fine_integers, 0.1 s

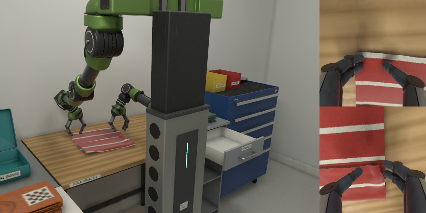R 482 -99 861, 0 -3 -100, -17 -98 3, 42, tips 0 -30 145, 12 29 147, -12 29 147. L 672 92 819, 1 2 -100, -18 -98 -2, 38, tips 0 28 145, 12 -27 146, -12 -27 147. Base. Camera -925 799 1497, 73 -63 -28, -65 -76 3
48154,-9917,86114,30962,-2726,-18,4250,0,-3015,14516,1152,2947,14657,-1152,2943,14692,67202,9244,81879,-31076,2810,-58,3767,0,2787,14515,1152,-2689,14580,-1151,-2692,14660,0,0,0

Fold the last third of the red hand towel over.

46165,-9495,85557,31042,-2720,-71,4259,0,-3085,14592,1151,3008,14735,-1151,3007,14652,67114,9274,81511,-31024,2783,-35,3994,0,2968,14647,1152,-2757,14599,-1152,-2763,14719,-6,1,-4
